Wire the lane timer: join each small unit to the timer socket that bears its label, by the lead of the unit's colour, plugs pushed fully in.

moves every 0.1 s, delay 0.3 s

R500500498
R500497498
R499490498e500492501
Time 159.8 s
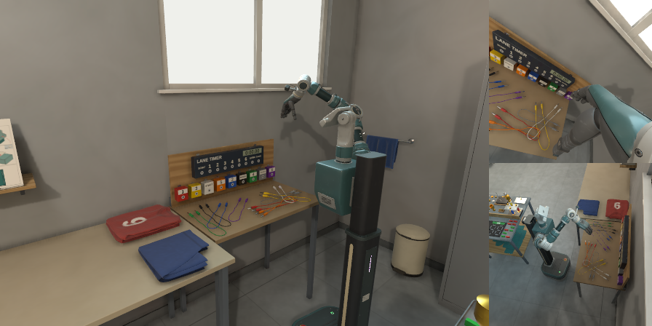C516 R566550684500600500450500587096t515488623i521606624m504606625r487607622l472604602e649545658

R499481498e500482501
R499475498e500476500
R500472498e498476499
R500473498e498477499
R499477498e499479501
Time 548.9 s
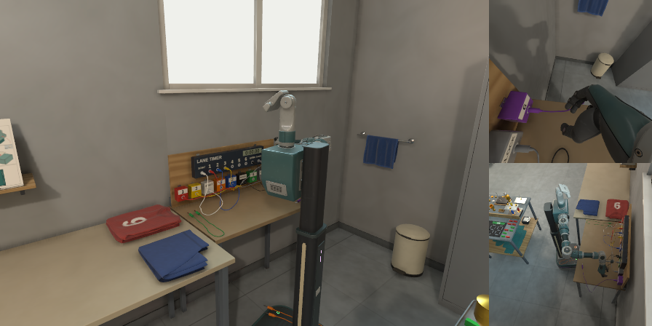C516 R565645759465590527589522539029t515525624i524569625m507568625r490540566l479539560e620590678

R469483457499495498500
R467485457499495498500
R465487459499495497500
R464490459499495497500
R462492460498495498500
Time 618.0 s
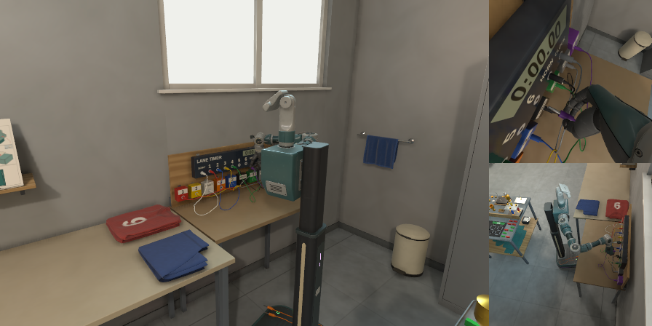C516 R513641734443582495568550554010t515534624i524558625m506559625r490543556l478542551e599587689

R496496507e484493504
R497496504e492499502
R498498502t502520493m500492497e494502502
R498499502e495499501
R498499501e496500501
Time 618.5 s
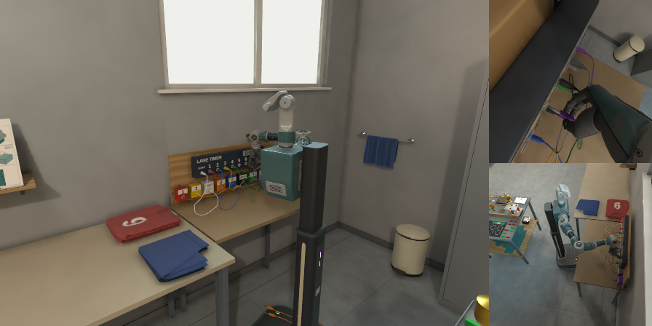C516 R510639739449585486569550552010t515534624i524558625m505559625r490543556l478542551e590585691

R499499500
hold
hold
hold
hold
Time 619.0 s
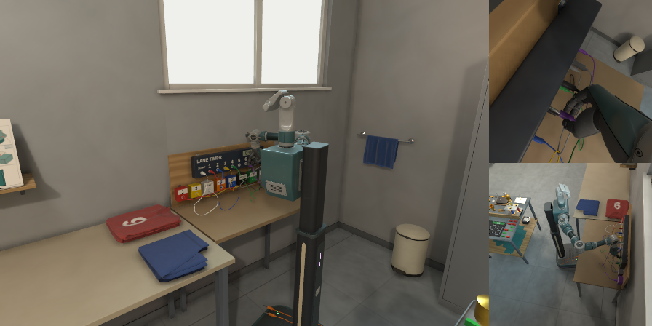C516 R509640740449585487569550552010t515535624i524559625m506560625r490543556l478542551e589585692

hold
R501499498
hold
hold
hold
R500499499
R499499499
R499499499
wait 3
R501496500
R501494501501500501500
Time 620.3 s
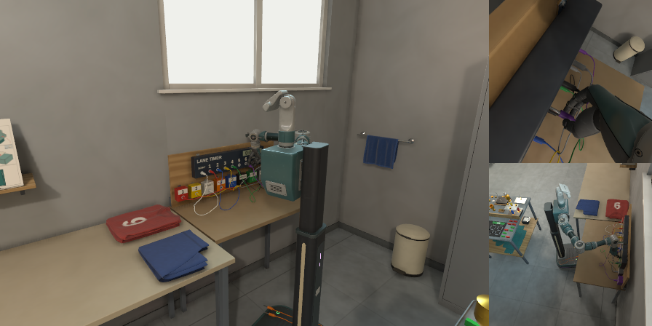C516 R509639740449585487569550552010t515535624i524559625m506560625r490543556l478542551e589585692

R500494502502501501500
R498496502502502501500
R497497502502501501500
R498498502
R498498502501500501500
hold
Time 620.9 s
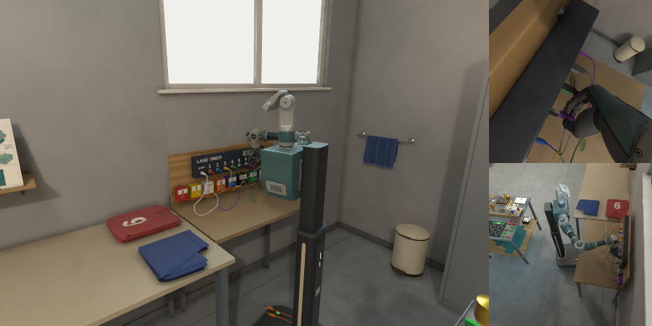C516 R508638742448584489569550552009t515535624i524559625m506560625r490543556l478542551e588585692

hold
R498499500
hold
hold
R499499499501501501500
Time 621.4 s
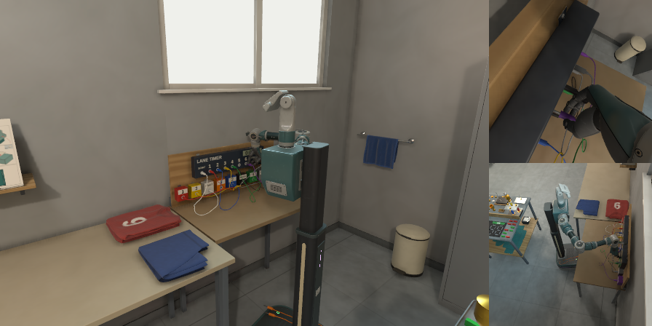C516 R508638742447584490569550552009t514535624i524559625m506560625r490543556l478542551e588585692

R499499498
R499498499
R498497500501500501500
R498498501
R498499501
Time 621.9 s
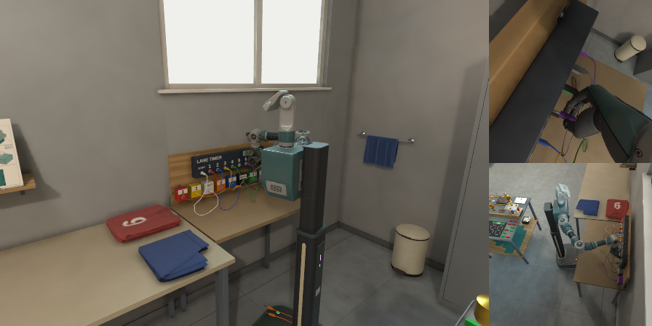C516 R508638742447584490569550552009t514535624i524559625m506560625r490543556l478542551e588585692

R498500500
R497500500
R497501500
hold
hold
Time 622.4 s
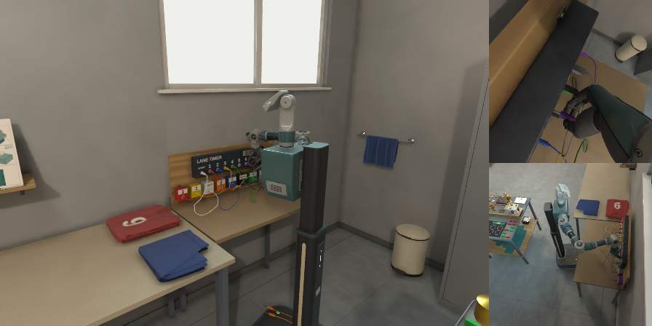C516 R508638742447584491569550552009t513535624i524558625m506560625r490543556l478542551e588585692

R497498501
hold
hold
hold
R498497500
R497496499
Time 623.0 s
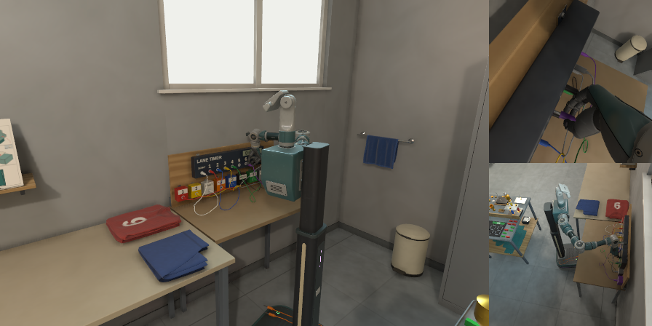C516 R508638743447584491569550552009t513535624i524558625m506560625r490543556l478542551e588585692

R497497498
R497498496
R498499497
R498501497
R499501498
R499501499
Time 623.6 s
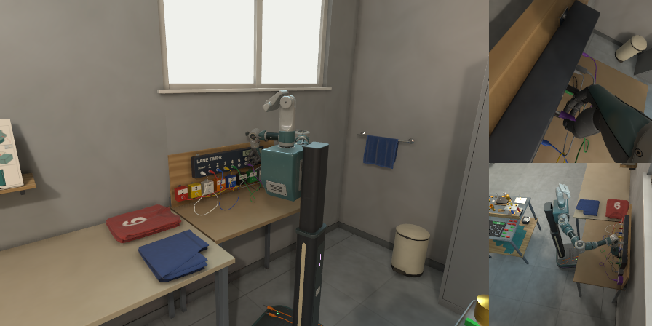C516 R507638743446584491569550552009t514535624i524559625m506560625r490543556l478542551e588585692

R500501499
R501500500
R501498500
hold
R499497499
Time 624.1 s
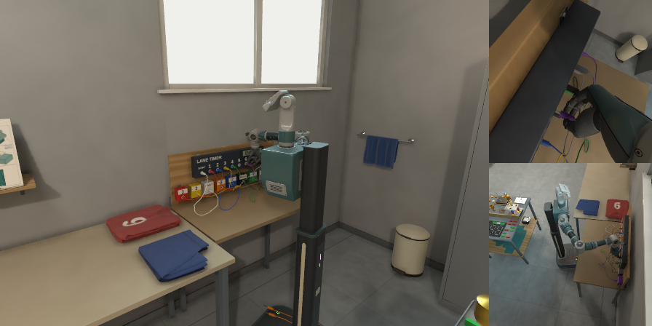C516 R508638743446584491569550553009t514535624i524559625m506560625r490543556l478542551e588585692

R498497498
R498498498
hold
hold
R500499498t502510497i499495498m500495498
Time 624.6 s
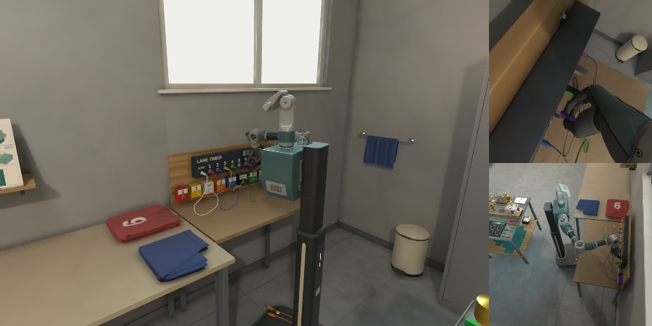C516 R508638743446584491569550552009t514535624i524559625m506560625r490543556l478542551e588585692

Rt501500500i500500501m500499500
R501500497501501501500t500499500i500501500m500501500
R502501495501503501500t500499500i500502500m500502500
R504501492503508502500t500498499i500502499m500502499
R506501490504512502500t500498500i500503500m500503500
R507501489505513502500t500497500m500503500
R506500491504511502500i500502500r500499502l500499501
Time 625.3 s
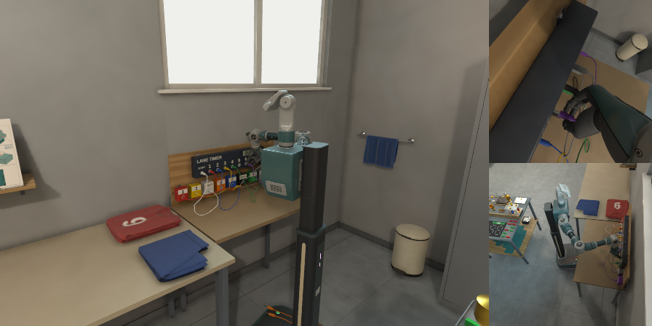C516 R508638742445583494570550551013t514533624i524561626m506562626r490543556l478542551e590585691

R505500492504510502500m500501500r500498503l500498503
R504500492504510502500m500499500r500497505l501498506
R504500491504512502500t501499500r500499506l501499504
R504500491504513503500r500500504
R503500494503509502500r500501503l500500502
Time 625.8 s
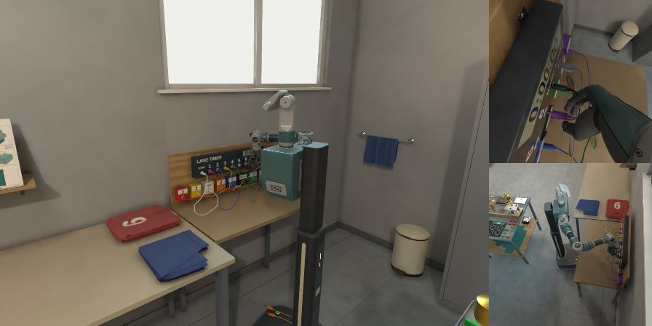C516 R511639739442581512577550539019t514530624i524564625m506565625r490542558l478541553e595586690

Rr500500502
R500499499r500500502
Rl500500502
Rt500502500i500497500m500497500r500499502l501499502
Rt500504500i500495500m500495500
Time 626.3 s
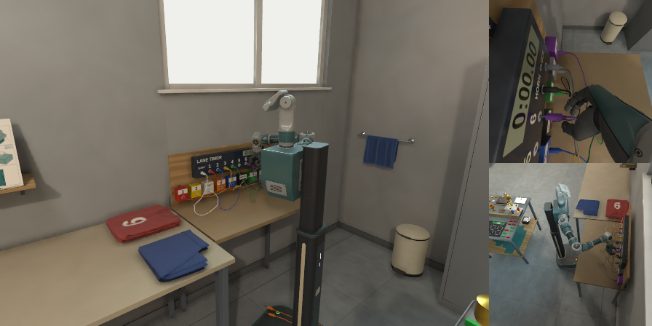C516 R512639737442578524581551530020t515529624i524564625m506564625r490541564l478540558e596587690

R499499499t500504500i500495500m500495500
Rt500504500i500494500m500495500
Rt500504500i500495500m500495500
Rt500504500i500494500m500495500
Rt500504500i500494500m500495500
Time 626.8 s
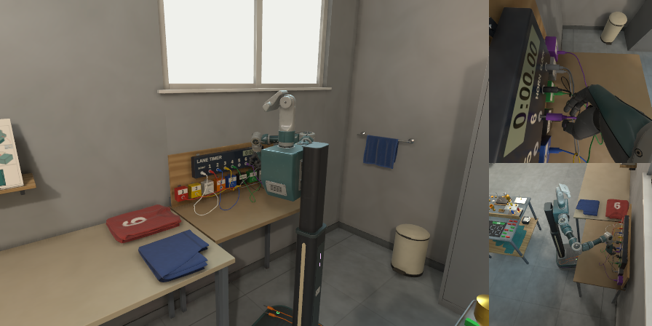C516 R512639737442578524581551530011t515533624i524559626m506559625r490540566l479539560e596587690

R500499499t499500500i500494499m500494499
R499499500t500499500i499499499m500494499
R498500501m500494499
R496499502t500503500i499499500m500498500
R495499503t501511497i499495499m500497497r500500499l500500499
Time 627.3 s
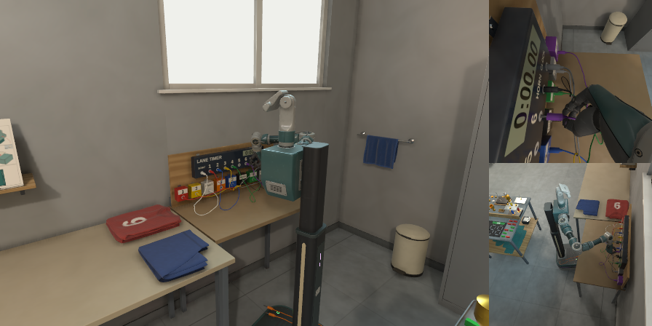C516 R512639737442578524581550530003t515535625i525552626m506553626r490540566l479539560e595587690

R493499504t502512497i499494499m500496497r500500497l500500498
R492499505t502510497
R490498506r500501498l500501498
R489498508t502510497i499493497r500501498
R488498509t503511497i498492497m499495498
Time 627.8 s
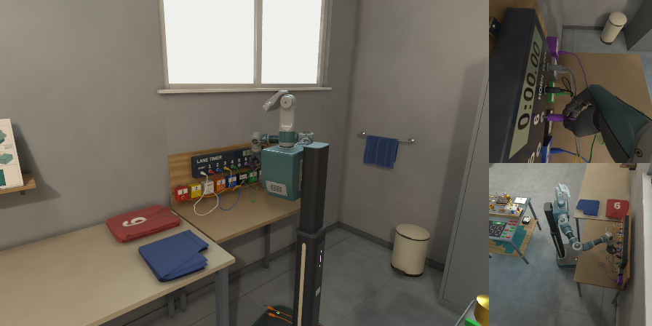C516 R511639738443579524581550530001t513536624i524553626m507551625r490540565l479539558e593587691

R489499509t504512497l500500499
R490499508i497490496m499492496r500500499e491495502
R491499507t508512497i497489496l500500499e495496501
Rt509513497i497488496m499490495r500500499
Rt509514496i497487496m499489495r499501499l500500499
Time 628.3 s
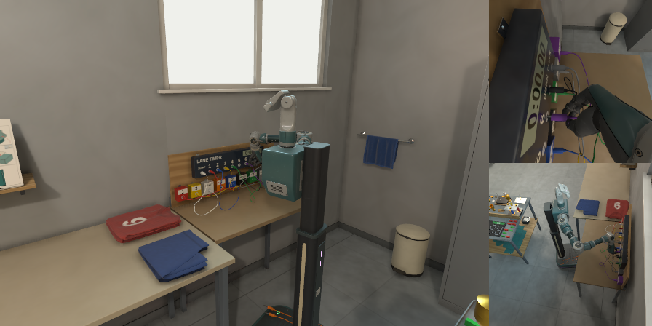C516 R509638740443579523581550530000t507539623i524555627m506554627r490541562l479540556e591586691

Rt510515495m499488494
Rt510516495i496486495m500487494r500501499l501500499
Rt510518494i496485495m500487493r500500499
hold
Rt510520493i496484494m499486493r500500499l500501499
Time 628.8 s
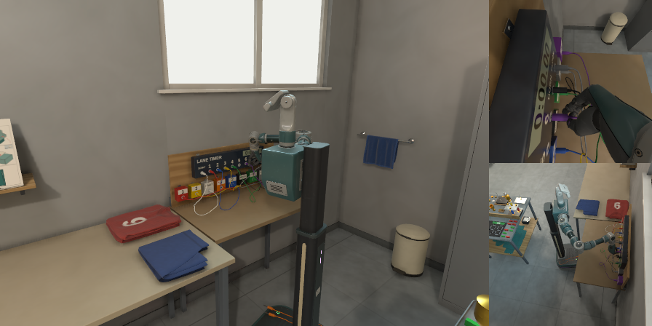C516 R508638742443579524581550530000t507539623i525554627m505553627r490541561l478540555e590585691

R495499500t510519493i495486495m499487493
R497499499t509510497i497497499m500496496r500500501l500500501
R499499498t508496500i498506499m501509499r500499505
Rt508490501i499512500m502513499l501497504
R500499498t508488501i500511498m501512499r500499505l501498503
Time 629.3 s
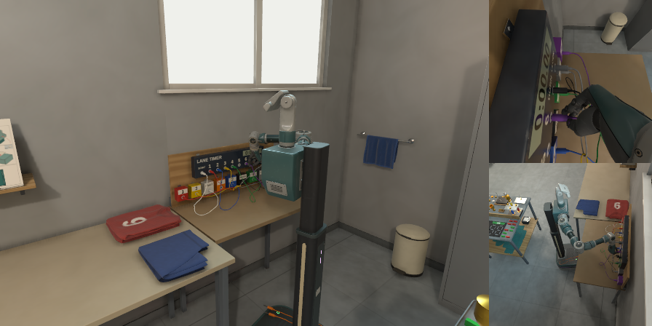C516 R508638742443578524581550530000t507539623i526553626m504552627r490541560l478541554e590585691

R501498498t508488502i499511498r500500502
Rt502495501i499504499m500502500r500500501l500500501
R502498497t499500500
Ri500498501l500501501
hold
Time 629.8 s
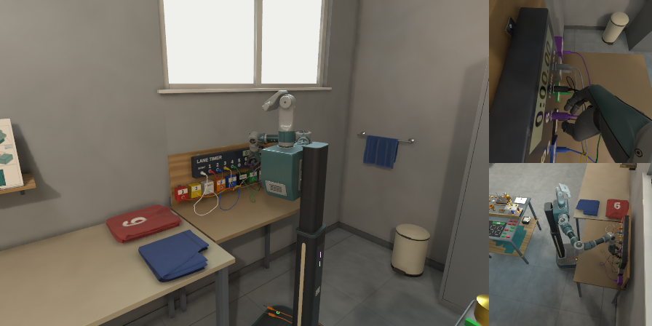C516 R508638741442578524581550530025t516526625i524567625m506566625r490540566l479538558e591586691

Rt500501500i500499500
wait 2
R502500497t500501500i500499500m500499500
R503500495t501507498i500496499m500496498r500500499
R504500495t500501500i500498500m500498500r500500501
R503499495t500506499i500498500m500497499r500500499
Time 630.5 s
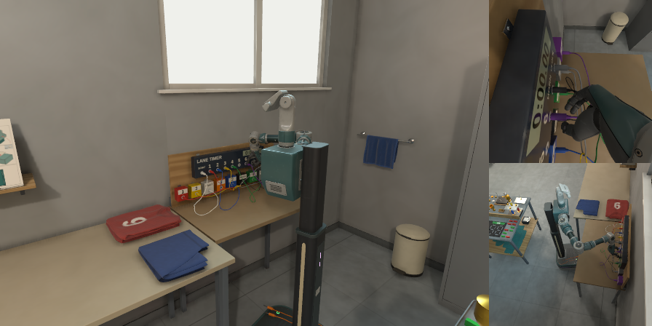C516 R509638741442578524581551530023t515528624i524566625m506566626r490540566l479539559e592586691

R502499496t501511497i499496499m500495498r500500497l500500498
R502499496t500498500i500501500m500501500r499500500l500500501
Rr500500501l500500501
Rt499491502
Rt499496501
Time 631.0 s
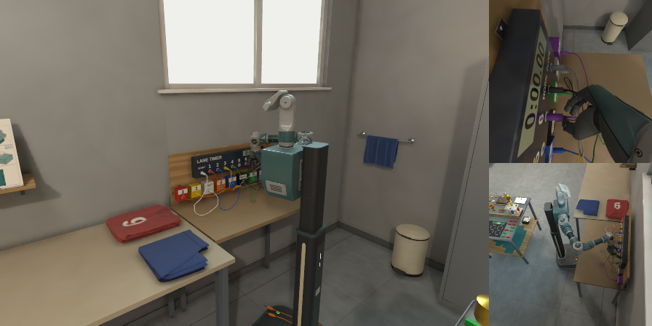C516 R510639740442578524581551530009t516537623i523561625m506560624r490540564l479539558e594586691

hold
Rt500503500i500498500m500498500
R499499499t500506500i500496500m500496500
R498499499499500500500m500496500
Rt500504500i500496500m500496500
R500499499t500504500i500496500m500496500
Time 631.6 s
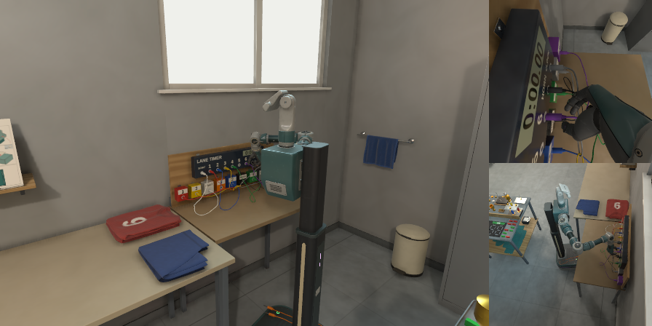C516 R510639739442578524581551530016t515531624i524562625m506562625r490540566l479539560e594586691

Rt500504500i500496500m500496500
R500499499t500504500i500496500m500496500
Ri500496500m500495500
R499500500t500499500i500496500m500495500
R498500501i500495500m500494500
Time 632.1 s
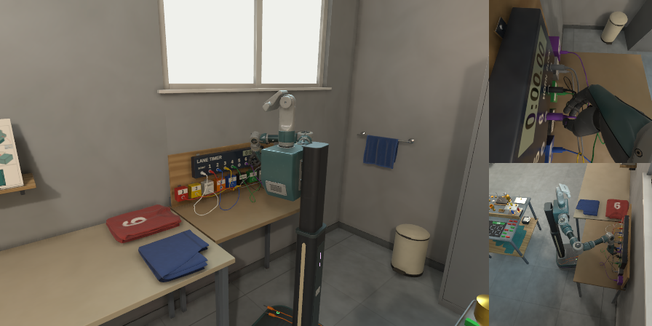C516 R510638740442578523581551530005t515537625i524556625m506557625r490540566l479539560e593586691

R497499502i500498500m500494499
R494499503i500501500m500493499
R492499505t502508498i499497499m499496498
R491499505501500501500t502510497i499496498m499496497r500500499l500500499
R492499505t503510497i499494498r500500498l500500498
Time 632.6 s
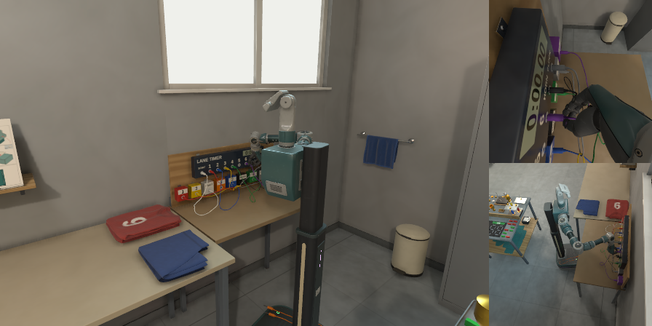C516 R510639740443579523581551529002t514535625i524552625m507552626r490540566l479539560e592586691

Rt504510497i499493498m500495497r500500497l501500497
R494500503t504511497i498492497m500494497
Rt504512497i498491497m500493497r500501498l500501498
hold
R495500502t505513496m499492496r500501499
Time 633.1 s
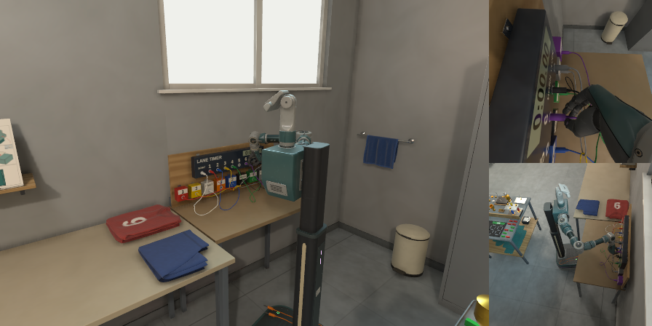C516 R509638741442578523581551529002t511537624i525555626m506553626r490540563l479539557e590586691

R497500500t505507498i498495498m499497498
R500500499t504498500i500504500m500506499r500500502l501499502
R500500499t504491500i500510499m500512499r500498503l501499503
Rt503489500i500511499m500513499
R500499498t504489501i499509499m500509500r500500502l500500502
R502499497i499503500m500503501
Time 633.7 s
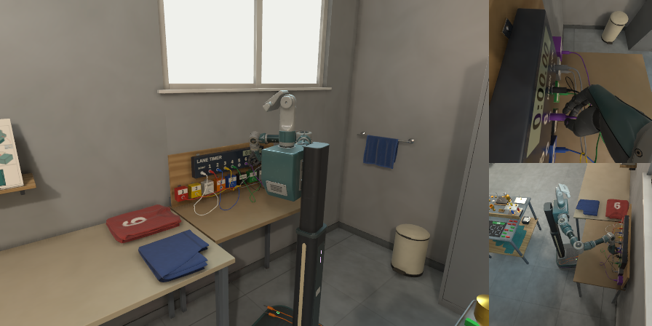C516 R508639741442578523581551530004t512537624i525557626m506556625r490541563l479540557e591586691

Rt500499500
R502499497m500499500
Rt499502500
hold
R500499498
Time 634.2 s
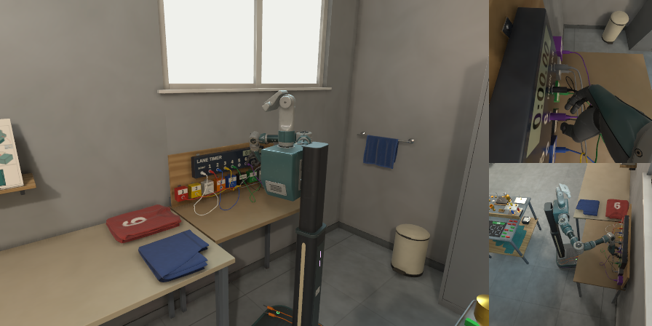C516 R509639741442578523581551530025t516526624i524566625m506566626r491540566l479539559e592586691

hold
Rt500502500i500498500m500499500
R501499497t501506498i499496499m500497499
R501498496t500501500i500498500m500499500
R502498495t500507498i500497499m500497499l500500499
R502499496t501513496i499494498m500494498r499500497l500500497
R502499497t500498501i500501501m500500501r499500500l500500501
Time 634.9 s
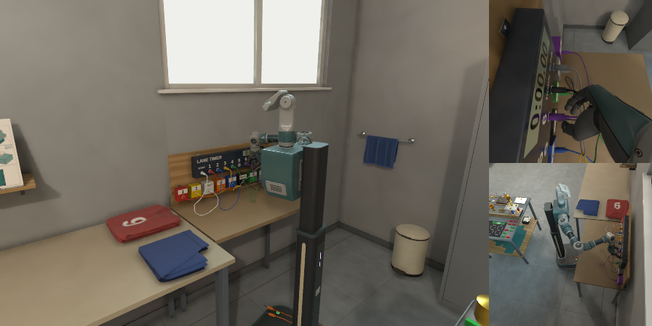C516 R509639741442578523581551530018t515531624i523563625m506564625r491540566l479539559e592586691

R501499497i500503501r500500501l500500501
Rt499490503r500500502
Rt500496501m500502500
Rt500499500
hold
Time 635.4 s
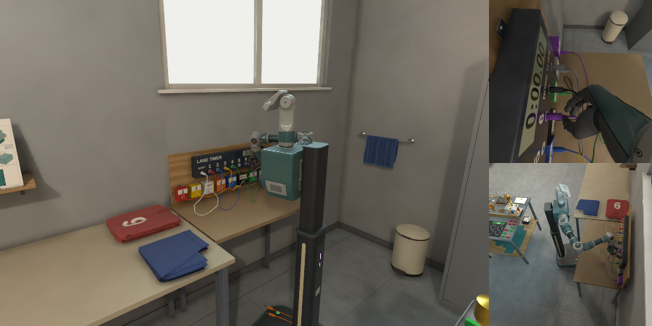C516 R510638739442578523581551530017t515532624i523563625m506563625r490540566l478539559e593586691

Rt500504500i500498500m500497500
R500500499500500501500t500505500i500495500m500495500
R500500500t500505500
Rt500505500i500495500m500495500
Rt500504500i500495500m500495500
Rt500504500i500495500m500495500
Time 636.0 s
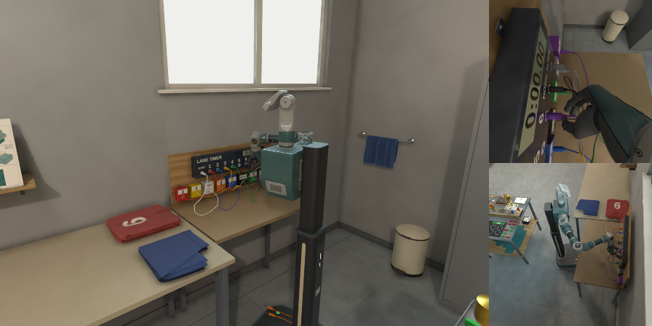C516 R510639740441578523580552530011t515534624i523560625m506560625r490540566l478539559e593586691

R500499499i500495500m500495500
Rt500499500i500495500m500494500
R499499500i500494500m500494500
R498499501i500497499m500493499
R497499502t500504499m500497498
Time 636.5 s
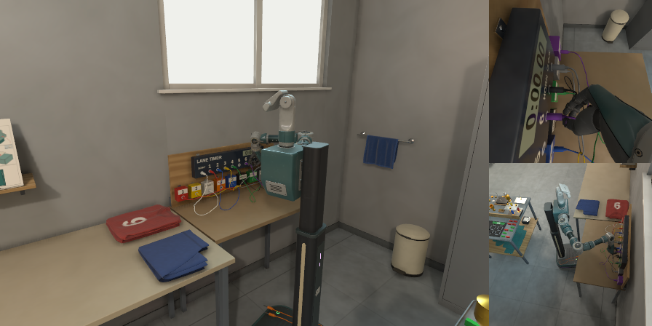C516 R510638740441578523580552530003t515536625i524554626m506554626r490540566l478539559e593586691

R495499503t501511497i499496498m499495497r500500499l501500499
R493499504r500500498
R493499504l500500498
R492499505m500496498r500500498
hold
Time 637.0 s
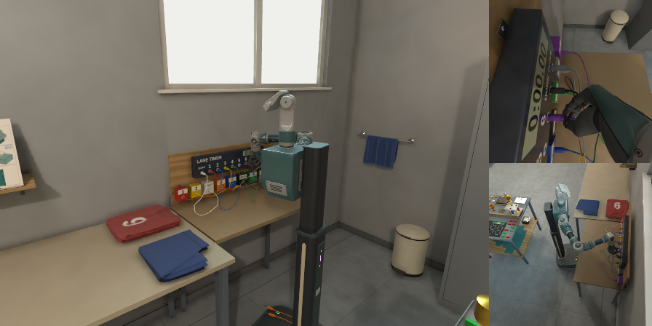C516 R509638741442578523581551529000t513537624i524552625m506551626r490540565l479539559e592586691

hold
hold
hold
hold
hold
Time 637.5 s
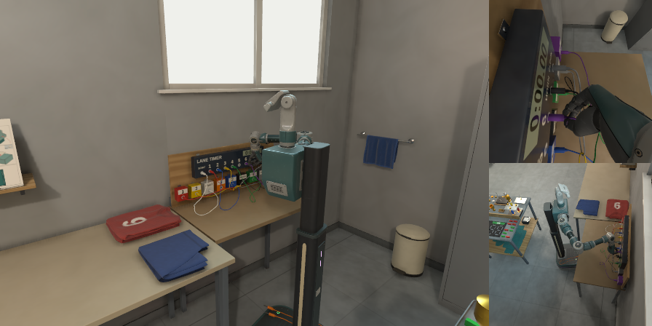C516 R509638741442578523581551529000t512537624i524552626m506551625r490540563l478539557e591586691

R497500501l501500499
R501499498t503504499i499500500m500501499l501500500
R501499498t502495500i501509501m500510500r500500502l501500501
R500499498t502489500i501516501m500516500l500500502
R501498498t502488500i501517500m500515499r500500502
R503496497i499510499m500509500l500500502
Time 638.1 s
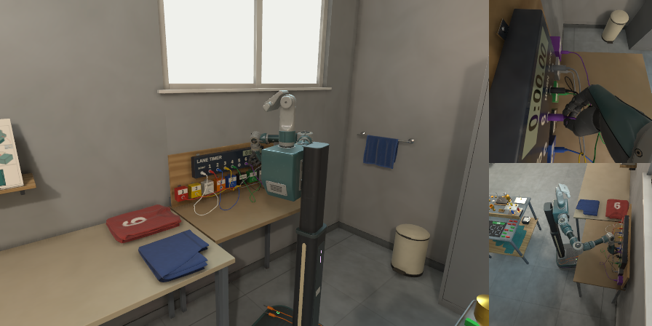C516 R509638741441578523580552530002t513537624i524554626m506554626r490540564l479539557e593586691

R506492496i499503499r500500501l500500501
R508490495t500499500
R509487495
R510486493
R514487486499502499500
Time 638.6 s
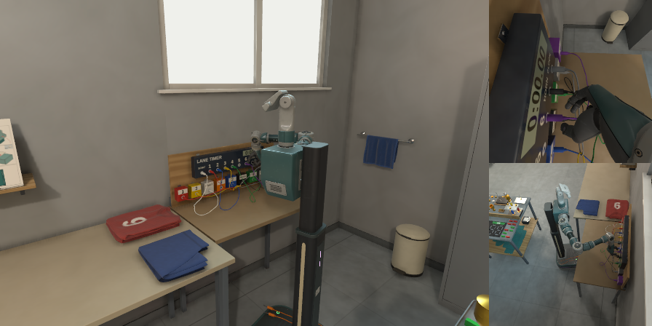C516 R511636740441578523580552530029t515525624i524569625m506569625r490540566l478539560e595586690

R518490479498504499500
R529491474497506498500
R540491472496508498500
R548494475496509498500
R551497480497509498500
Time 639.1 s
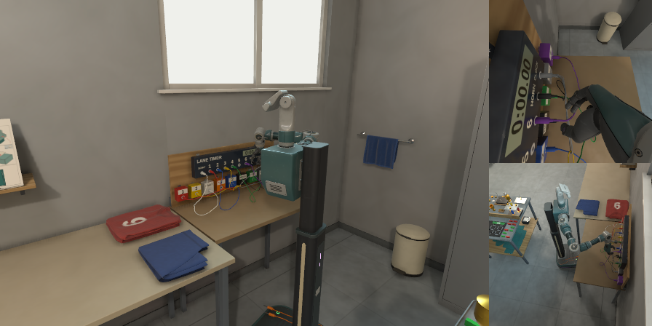C516 R521631733444579524582551524029t515525624i524569625m506569625r490540566l478539560e603586687

R549500484501510496500
R545502485505512493500
R540504486507513491500
R538506486508514490500
R537507484507514490500e515506487
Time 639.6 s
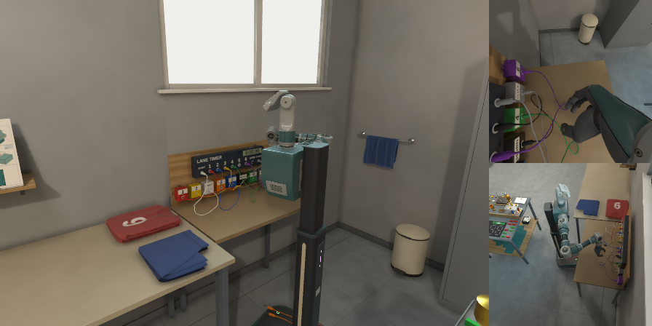C516 R546630723453582533588547509029t515525624i524569625m506569625r490540566l478539560e621589678

R536509483507514489500e513507489
R533510482506514489500e509505491
R529511481505514490500e507498493
R523510482504512491500
R518509484503510492500
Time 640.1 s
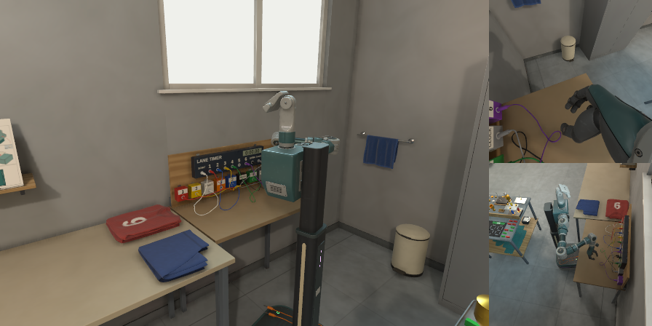C516 R566634717479582553595530491029t515525624i524569625m506569625r490540566l478539560e628592672

R515508486502509494500
R514508486502508494500
R513509486502508494500
R512510485502509493500e494482504
R512510484501510493500e492479506
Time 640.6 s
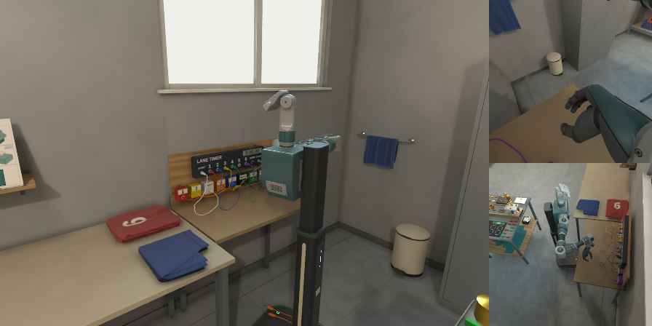C516 R577639709500581559595519475029t515525624i524569625m506569625r490540566l478539560e629587671

R513511482501510493500e488480507
R514512480501511492500e488485508
R515514477501512493500e489491507
R519519471502515495500e495495504
R523524464502517497500
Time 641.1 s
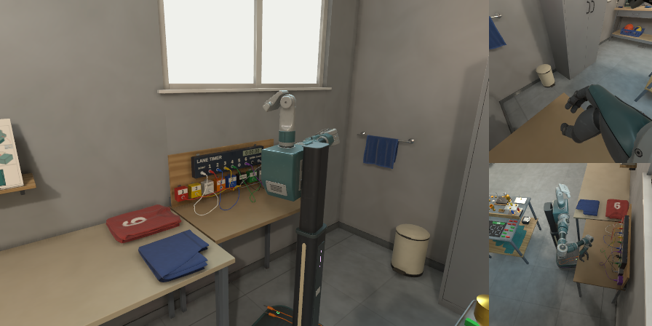C516 R584644702520578560591508459029t515525624i524569625m506569625r490540566l478539560e624579674

R523527459502518498500
R520528457502518498500
R518528457502519498500
R516529457502519498500
R513529457502519497500
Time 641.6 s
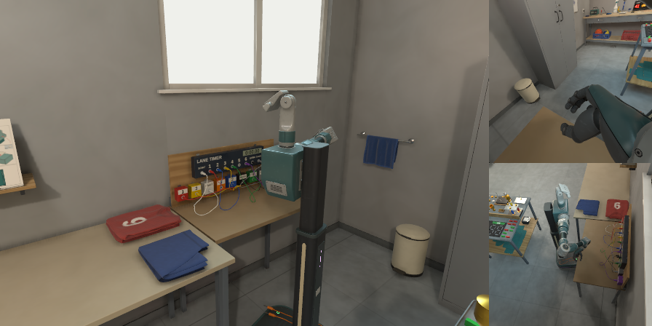C516 R596657684541574554576505435029t515525624i524569625m506569625r490540566l478539560e622580676

R510530456501518497500
R508531456501518497500
R506531456501518498500
R503531456501517500500
R501531456500514503500
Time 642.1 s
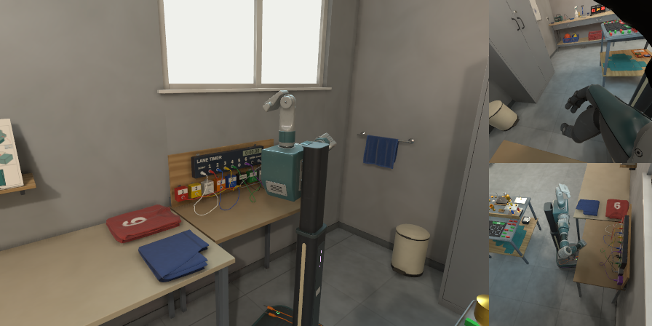C516 R603672661560570539550505414029t515525624i524569625m506569625r490540566l478539560e621592678

R499531456499508509500
R497531456499504515500
R495531456499502517500
R493532457499502517500
R491533458500502517500
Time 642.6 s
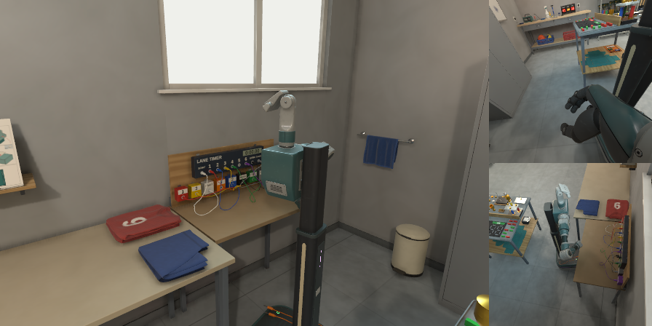C516 R604689638559576526531508405029t515525624i524569625m506569625r490540566l478539560e620603677

R489534459500502518500
R487535461500502518500
R487537464501502517500
R486540468501503517500
R486540473501503516500
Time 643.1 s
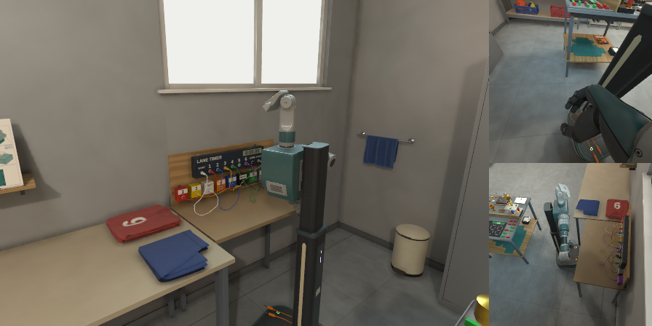C516 R598707617535591524524516404029t515525624i524569625m506569625r490540566l478539560e622616672

R489534482501502513500
R493525490501501509500
R496513497500501505500
hold
hold
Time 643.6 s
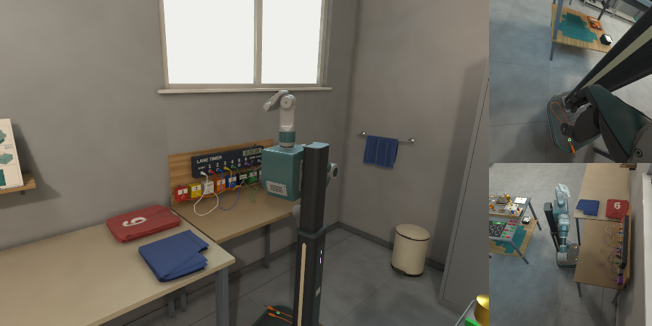C516 R592726605513596525516523404029t515525624i524569625m506569625r490540566l478539560e624628663

hold
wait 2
R499501500
R499501501
hold
hold
